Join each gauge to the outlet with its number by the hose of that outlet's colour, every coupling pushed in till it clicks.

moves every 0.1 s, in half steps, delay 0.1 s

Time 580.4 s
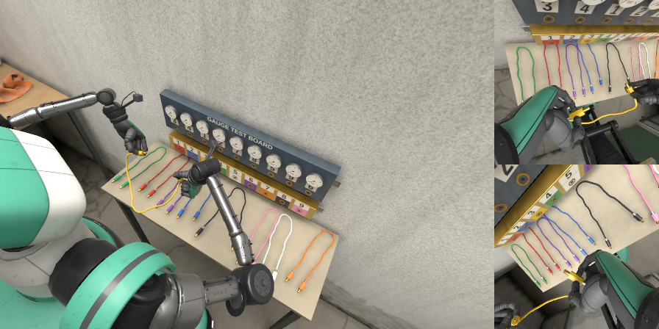C551 R452687381415533540536593498002t518536605i518560607m506545563r490543556l478542551e513676287 L417674394535546419479419445002t518464605i518440607m506454563r490457555l478458550e318640381

R490594555507546534500t503524485i505477484 L505498510502452500500
R495594557509544531500t504526482i506475481 L505498508500460498500
R499592560508540529500t505528479i507473478 L504498506500466498500
R507580566508534523500t505529478i507472476 L504500504500474500500
R516568567507526517500t504528479 L502500504500480500500
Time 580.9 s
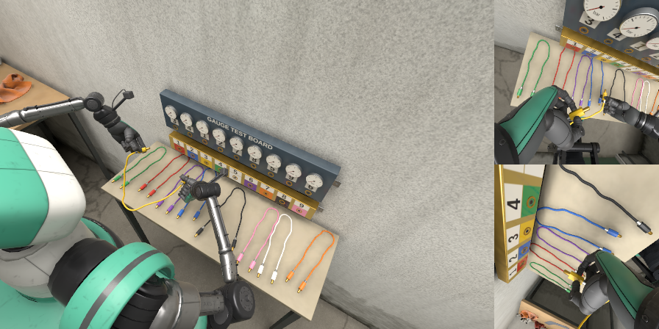C551 R452709397429508570508600496000t519537604i518560607m506545563r490543556l478542551e501689282 L419674397560547435499419441002t518464605i518440607m506454563r490457555l478458550e312638377

R521550564505518510500t504528480
R523536558502512506500
R522520548502508504500e489498533
R519512537502506502500
R512506521
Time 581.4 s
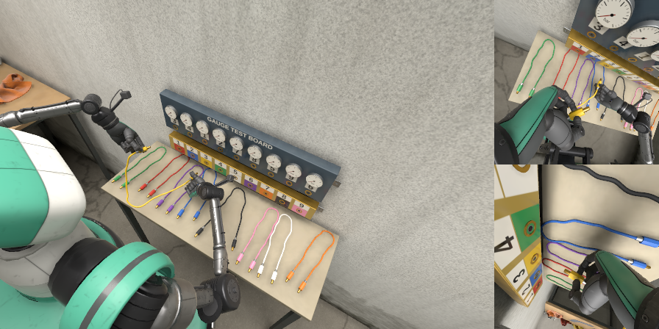C551 R458718410436502577502600499000t519538604i518562607m506545563r490543556l478542551e496690290 L419674397563546438501419441002t518464605i518440607m506454563r490457555l478458550e311637376

Rt504523484i507472479m500501499r499501499l500500499
Rt503520488i506475483m500501498r499501498l500501498
R500498498t502516491i505478486m500501498
Rt501513494i504482489r500501499l500501499
R502500502t501511495i503484491
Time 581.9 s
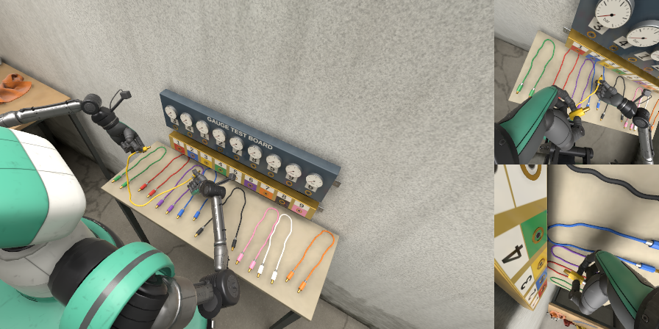C551 R459718412437502577502600499001t519537605i518561607m506546561r490544554l478543549e496690291 L419674397563546438501419441002t518464605i518440607m506454563r490457555l478458550e311637376

R509498515506498498500t501512494m500499501r500500501l500499501
R517496531512494495500
R521496536515494493500
R521496534513494491500
R516498527507496493500
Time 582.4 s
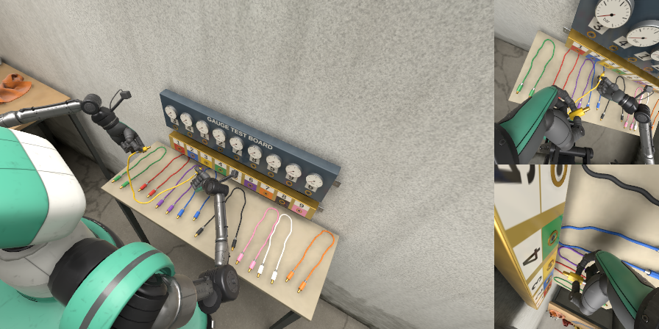C551 R462718418434498575506600507002t518536606i521560607m506545561r490544555l477542550e495689295 L419674397563546438501419441002t518464605i518440607m506454563r490457555l478458550e311637376

R512498523504498498500
R507500515t503514493m500500501l501500501
R507498509
R504500506
R502500506
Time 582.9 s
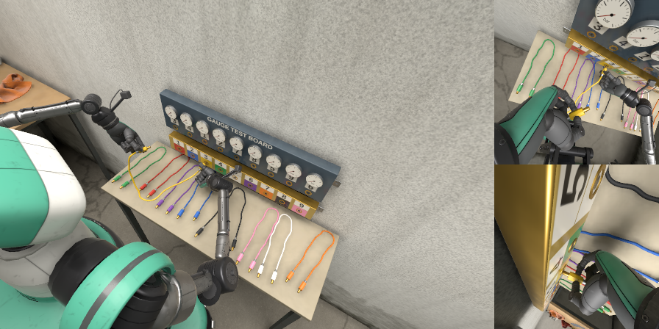C551 R465717423433498574507599510002t518536606i521560607m506545562r490544555l478542551e494688299 L419674397563546438501419441002t518464605i518440607m506454563r490457555l478458550e311637376

R502500506 Lt501486493i503516490
R504498506t503516492i501483490
Rt504519489i502481487
Rt505522486i503478484
Rt505525483i505476482
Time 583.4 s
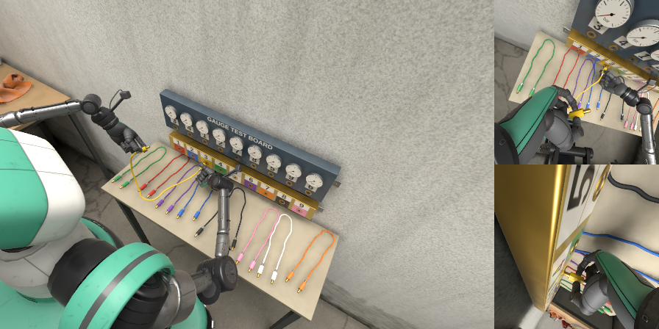C551 R465717423433498574507599510001t517536605i519560606m506545562r490544555l478542551e494688300 L419674397563546438501419441002t517464605i521440607m506454563r490457555l478458550e311637376

Rt506527481i506475480
Rt507530478i507473477
Rt507529479
hold
hold
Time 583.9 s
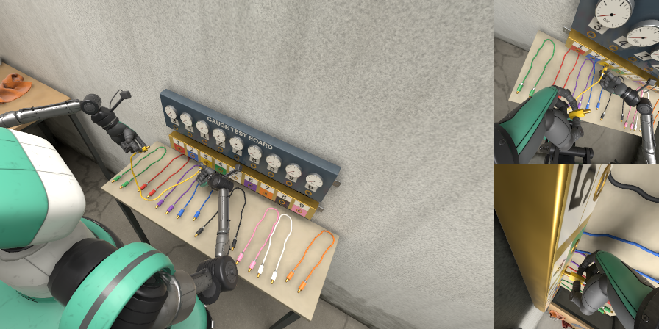C551 R465717423433498574507599510001t518537604i518560606m506545562r490544555l478542551e494688300 L419674397563546438501419441002t516464605i521440607m506454563r490457555l478458550e311637376

R502500504
Lt504486493
hold
hold
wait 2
R500498496
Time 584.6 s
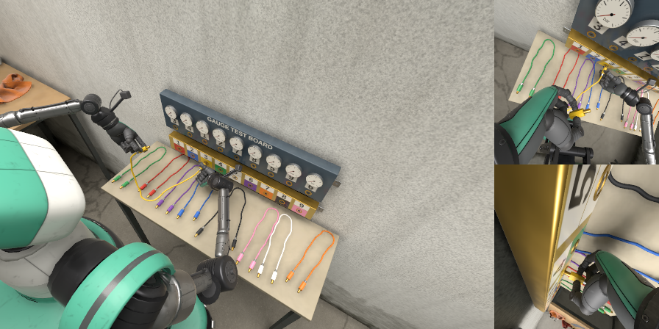C551 R465717423433498574507599510000t518537604i518560606m506545562r490544555l478542551e494688300 L419674397563546438501419441002t517464605i521440607m506454563r490457555l478458550e311637376

R495498486
R488500477t505527481i507473479
R484500473t503522485i506475482m500501499r500500499l500500499
R490498481t502519489i505477485m500501498r500501498l500501498 L500498498t505486493
R495498490t502515493i504481489m500501498
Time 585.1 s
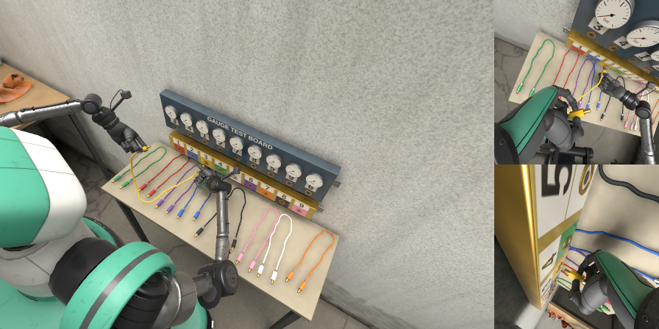C551 R463717419433498574508599510001t520538604i518561606m506546562r490544555l478542550e495689295 L419674397563546438501419441002t517464605i521440607m506454563r490457555l478458550e311637376

Rt501511495i503484492
Rm500499501r500500501l501500501
hold
R500500500t501514493i502485491m500499502l501499501
hold
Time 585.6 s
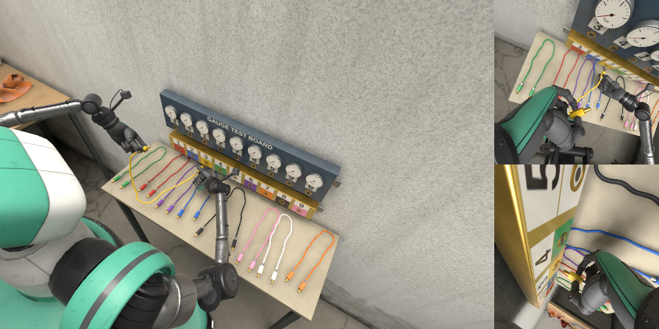C551 R463717418433498574507599510002t519536606i519560607m506545562r490544555l478543550e495689295 L419674397563546438501419441002t519464606i521440607m506454563r490457555l478458550e311637376

hold
hold
hold
hold
R505500508494498502500
R509500515490496505500
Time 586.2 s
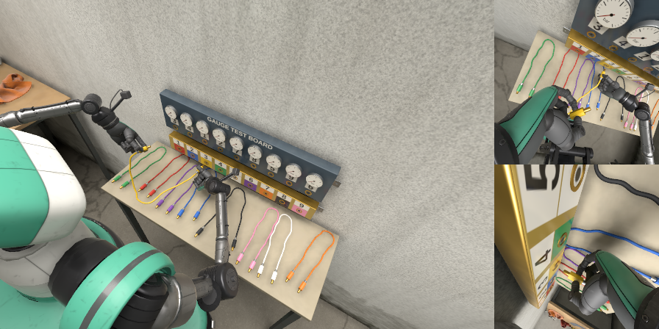C551 R463717419432499574506600508002t519536606i519560607m506545562r490544555l478542550e495689296 L419674397563546438501419441002t519464606i521440607m506454563r490457555l478458550e311637376

R511498517492496505500
R509500513496498502500
R505500510
R505498508
R504498506
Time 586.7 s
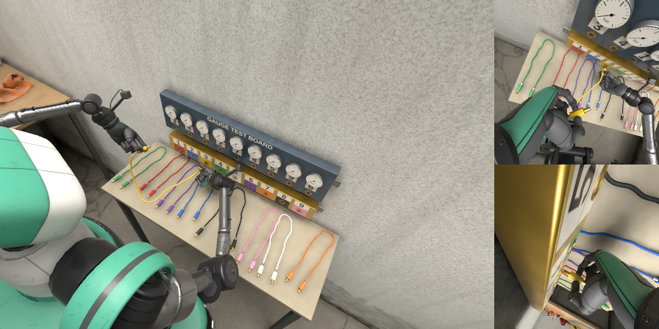C551 R465717422431499573504600505002t519536606i519560607m506545562r490544555l478542550e494687301 L419674397563546438501419441002t519464606i521440607m506454563r490457555l478458550e311637376

R504500506
R502500506
R502500506
hold
Rt503516491i503483489r500499500l500500501
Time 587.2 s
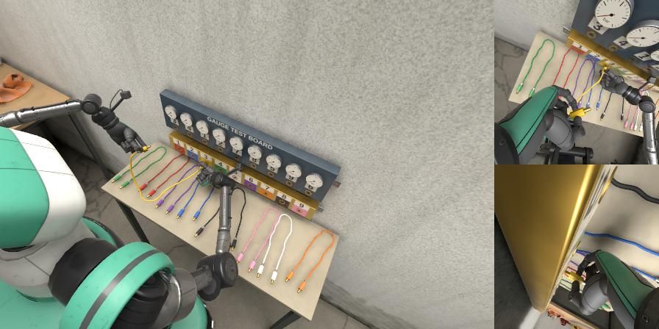C551 R466717423431499573504600505002t519536606i519560607m506545562r490544555l478542550e494687302 L419674397563546438501419441002t519464606i521440607m506454563r490457555l478458550e311637376

Rt503519489i503481487
Rt504522486i505478484
Rt504525484i506476482
Rt504527480i506474479
Rt504530478i507473477
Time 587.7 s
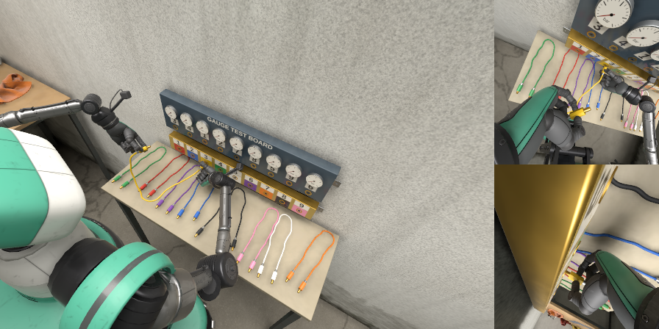C551 R466717423431499573504600505001t519536605i518560606m506545562r490543555l478542551e494687302 L419674397563546438501419441002t519464606i521440607m506454563r490457555l478458550e311637376

hold
Rt504527481i507473479
Rt504523485i506475482m500501499r499501499l500500499
Rt504519488i505478485m500501498r499501498l500501498
Rt503517491i504481488r500501499l500501499
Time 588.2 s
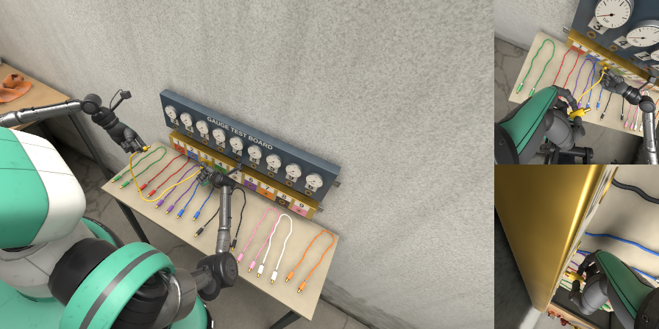C551 R466717423431499573504600505001t519537605i518560607m506546561r489544555l477542550e494687302 L419674397563546438501419441002t519464606i521440607m506454563r490457555l478458550e311637376

Rt503521487i505478485m500499500l501500500
Rt504524484i506476482r500500501
Rt504527481i506474479m500500501l501499501
R502500504t504524485i506476483 Lt504485493i501516490
R505498508t504526482i507474480m500500501
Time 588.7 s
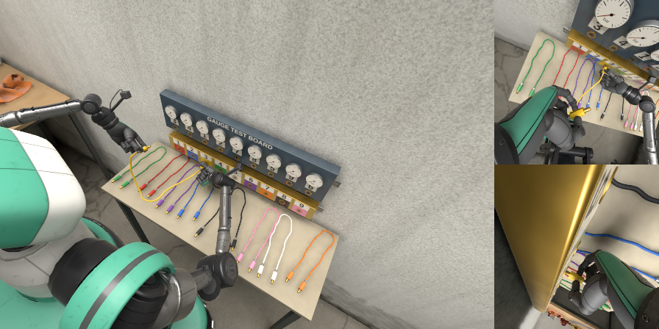C551 R466717424431499573505600505001t519537605i518560606m506545562r490544555l478542550e494687302 L419674397563546438501419441002t520464606i518440607m506454563r490457555l478458550e311637376

R509498511t505529479i508472477
R509496513 Lt502485492i503514492
R509494515t505528479
R511492515
R514492519
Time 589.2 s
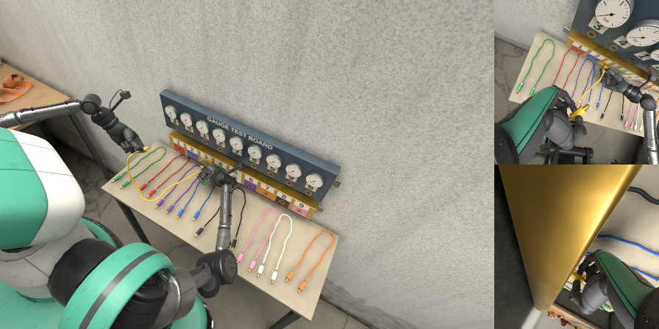C551 R467717425431500572504600505000t518538604i518562606m506545562r490544555l478542551e493686304 L419673397563546438501419441002t522464606i518440607m506454563r490457555l478458550e311637376

R516492521t506526481i508470476
R516490521t505526480i507470478
hold
hold
hold
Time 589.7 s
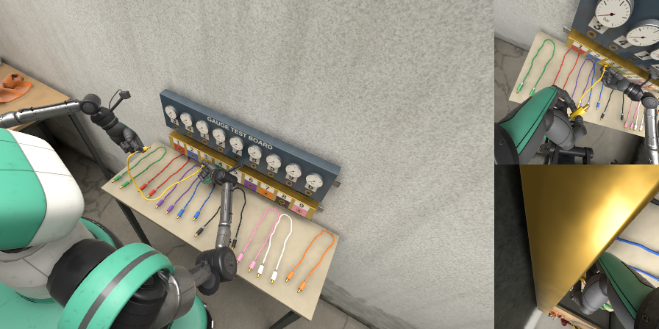C551 R467717426431500573504600504000t517540603i518563606m506545562r490544555l478542551e493685306 L419673397563546438501419441002t522464606i518440607m506454563r490457555l478458550e311637376

hold
Lt500485492
hold
hold
hold
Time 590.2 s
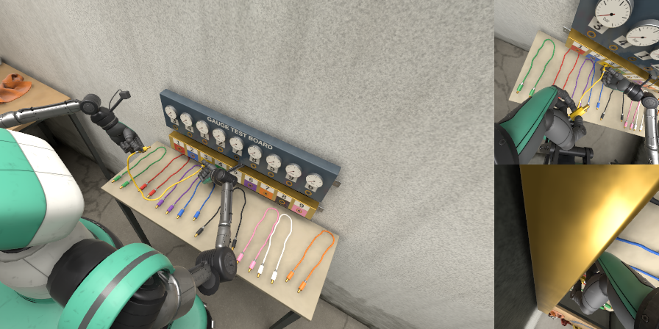C551 R467716426431500573504600504000t517540603i518563606m506545562r490544555l478542551e493685306 L419673397563546438501419441002t521464606i518440607m506454563r490457555l478458550e311637376

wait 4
R509496509t504519487i505476486 L505500508500490504500
R506498503t501506497i501492497 L505498514502478506500
R502498500t500499500i500500501 L506496522503468510500
R500500496i500501500e507498493 L506492530503460512500
R498500496t500499499i500501499 L509490537503450514500t499485491i503515491
